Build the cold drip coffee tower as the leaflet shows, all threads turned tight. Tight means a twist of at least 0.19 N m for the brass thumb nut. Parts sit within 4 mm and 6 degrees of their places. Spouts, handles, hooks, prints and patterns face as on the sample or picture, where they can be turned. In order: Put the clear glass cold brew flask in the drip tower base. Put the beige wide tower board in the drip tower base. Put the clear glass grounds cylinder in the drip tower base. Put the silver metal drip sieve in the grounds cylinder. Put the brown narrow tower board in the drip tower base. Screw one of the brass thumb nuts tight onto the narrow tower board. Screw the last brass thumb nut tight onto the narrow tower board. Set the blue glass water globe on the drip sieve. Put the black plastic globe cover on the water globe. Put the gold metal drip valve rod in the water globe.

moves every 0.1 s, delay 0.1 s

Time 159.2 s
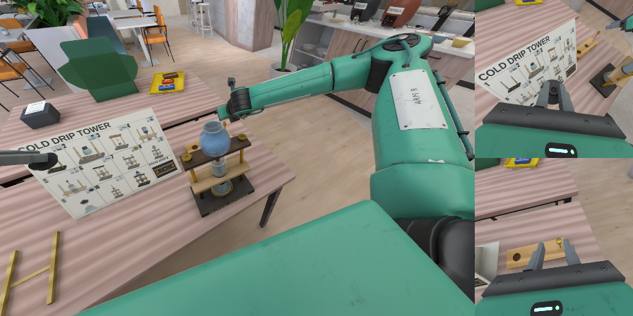C550 R486605404467569564589500546039e590532348 L383571315523570568595500467019e344552189

L556483505501506499500e495490534
L555482506500506499500e495485538
L556482506500505500500e496486545
R501500499 L555483506500505500500e499486548
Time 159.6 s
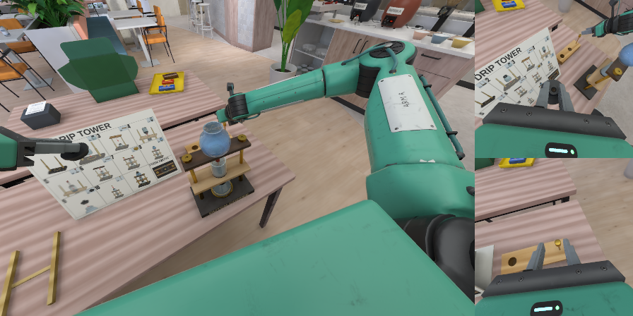C550 R486609406468569565590500544039e587535350 L406564318529569566592500460019e341548203

L555483506500506500500
L554483505500506500500
L555483505501505500500
L555482506501505500500e512477553
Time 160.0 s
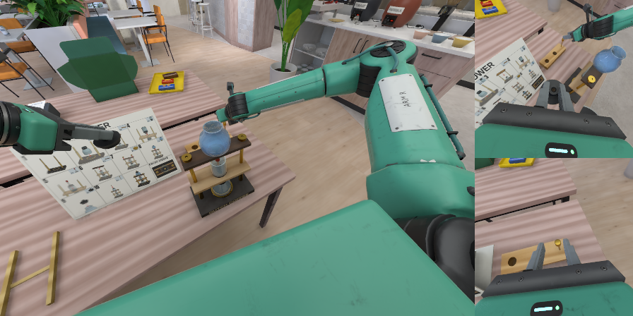C550 R486609406468569565590500544039e587535350 L429557320534570563588500453019e342541224

L555483506500505500500e516475553
L555484505500505500500e519476552
L556485504500505500500e523476551
L556488502500506499500e527478548
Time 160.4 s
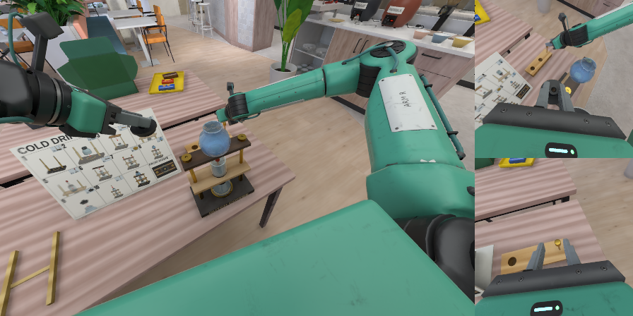C550 R486609405468569565590500544039e587535350 L452550323538570561585501447019e348530247

L557493501501506500500
L556497499501505500500
L556500497500505500500
L550502496500505499500e534487536
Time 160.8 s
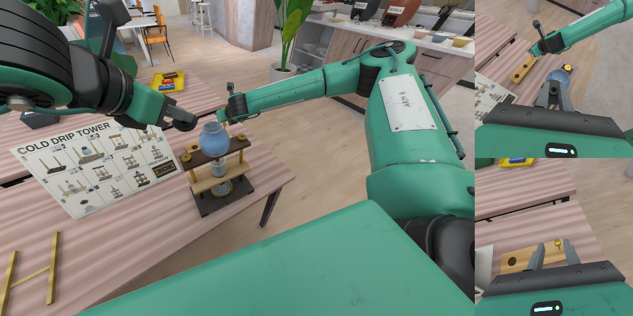C550 R486609405468569565590500544039e586535350 L476548323543570558580501440019e361521267

L540504497500504499500
L525503496
L510501497501501500500
L501499498
